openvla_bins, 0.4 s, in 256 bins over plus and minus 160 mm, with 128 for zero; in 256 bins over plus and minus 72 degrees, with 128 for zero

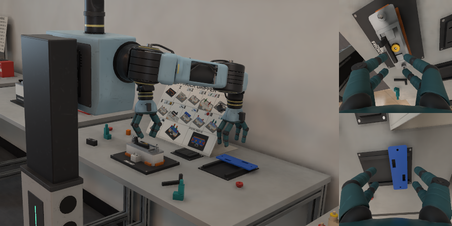R 244 107 1640, -4 97 25, 79 -12 60, 77, tips 18 -47 131, 19 47 131, -19 47 131, -19 -47 131. L -90 82 1627, 2 100 8, 94 -5 34, 32, tips 19 24 131, 19 -24 131, -19 -24 131, -19 24 131. Base. Camera 1422, 4 -97 -25

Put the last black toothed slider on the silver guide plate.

134 129 126 128 126 127 177 128 128 128 128 128 128 128 128 128 128 128 128 151 141 102 128 128 128 73 128 128 128 128 128 128 128 128 128 128 128 128 128 128 128
